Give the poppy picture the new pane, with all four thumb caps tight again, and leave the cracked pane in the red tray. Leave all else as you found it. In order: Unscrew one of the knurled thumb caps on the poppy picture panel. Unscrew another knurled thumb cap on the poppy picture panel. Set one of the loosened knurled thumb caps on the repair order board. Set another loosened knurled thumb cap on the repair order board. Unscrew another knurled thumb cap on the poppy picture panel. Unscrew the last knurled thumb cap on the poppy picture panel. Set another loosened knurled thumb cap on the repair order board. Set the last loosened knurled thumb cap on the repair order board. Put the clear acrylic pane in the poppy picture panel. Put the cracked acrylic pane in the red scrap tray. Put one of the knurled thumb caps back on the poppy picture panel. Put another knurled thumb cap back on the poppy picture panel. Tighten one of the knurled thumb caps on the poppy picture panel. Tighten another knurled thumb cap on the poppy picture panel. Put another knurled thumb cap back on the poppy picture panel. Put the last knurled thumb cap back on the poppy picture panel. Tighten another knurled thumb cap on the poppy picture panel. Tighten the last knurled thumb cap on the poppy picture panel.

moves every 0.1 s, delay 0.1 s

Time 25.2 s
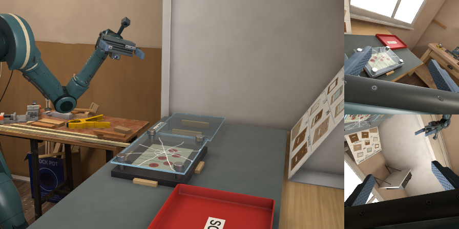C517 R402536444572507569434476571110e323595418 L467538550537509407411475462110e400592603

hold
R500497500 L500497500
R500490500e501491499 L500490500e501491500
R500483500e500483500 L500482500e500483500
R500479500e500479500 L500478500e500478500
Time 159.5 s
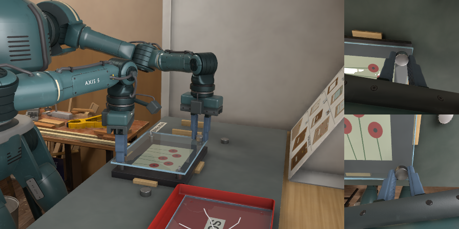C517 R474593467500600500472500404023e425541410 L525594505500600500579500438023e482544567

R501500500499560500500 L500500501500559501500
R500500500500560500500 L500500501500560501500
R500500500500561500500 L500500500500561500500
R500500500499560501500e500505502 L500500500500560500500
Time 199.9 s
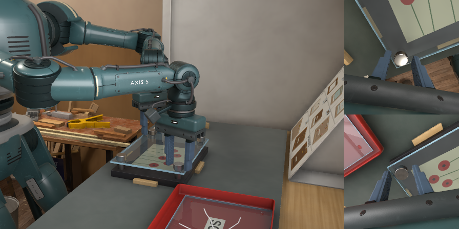C517 R509593456500600500419500559045e439539429 L490594517500600500416500445045e482535592

hold
L500499500
R500496500 L500495500
R500490500 L500490500
R499481500500499498500 L500482498498498499500
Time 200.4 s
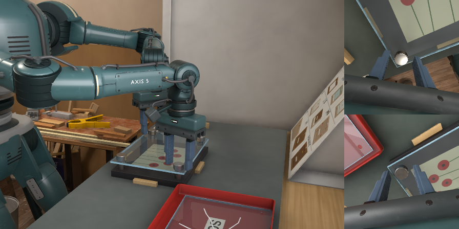C517 R509591456500600500419500559045e439538429 L490592517500600500416500445045e482534592

R497476500499496495500 L500476495496496496500
R494473501498493490500 L502473489493493493500
R491474501497490486500 L502474485490490490500
R489475502497488483500 L502475482487488488500
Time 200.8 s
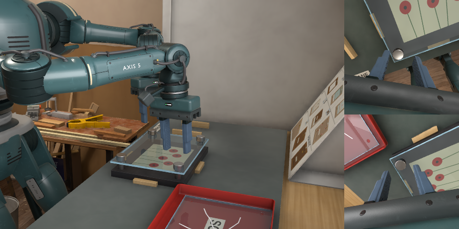C517 R507581456511599498416511552045e437535423 L490582514508599492421501439045e482531593

R489475503497487482500 L503475482486487488500
R489476503497488483500e481493475 L503475482487488488500
R490477503498489484500 L503476483488489489500
R492482502498491488500 L502482487491491492500e501494498
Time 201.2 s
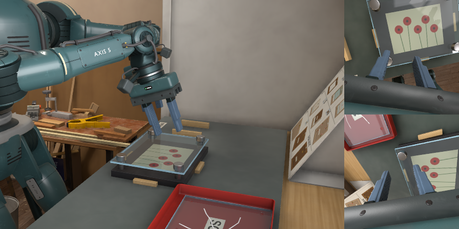C517 R502569458540591497414539533045e426532409 L491569505530592473435499424045e482528594

R495488501498494492500 L501488492494494494500e501495498
R498495501 L501495497497497497500e500498499
R499500500500499500500 L501499499
hold
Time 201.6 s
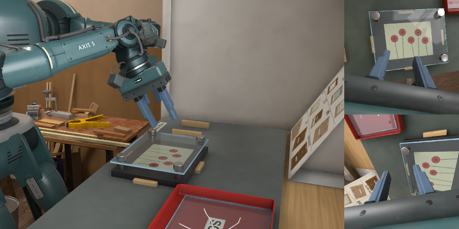C517 R501565458547588498415546527045e423531407 L492566503536588470440497420045e482527594

R500501500
hold
hold
hold
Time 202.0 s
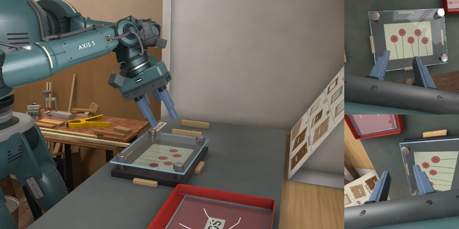C517 R501566458547588498415545527045e423531407 L491566503536588470440497420045e482527594

hold
hold
hold
hold
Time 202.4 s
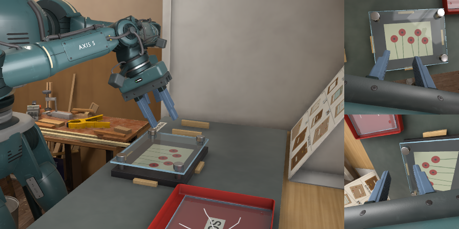C517 R501566458547588498415545527045e423531407 L491566503536588470440497420045e482527594

hold
hold
hold
hold
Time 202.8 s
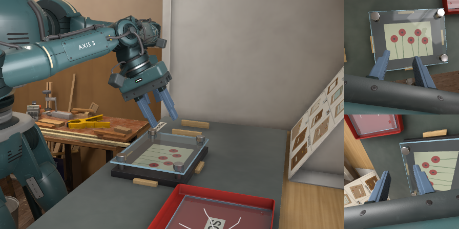C517 R501566458547588498415545527045e423531407 L491566503536588470440497420045e482527594

done
